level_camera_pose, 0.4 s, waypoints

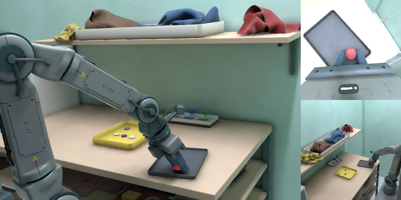R 56 430 940, 41 87 28, 56 0 -83, 36. Base. Camera 451, -2 24 97, 100 6 0
R514608485541587528556500417036 B500500500

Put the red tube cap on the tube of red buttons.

R515597497541587528556500417033
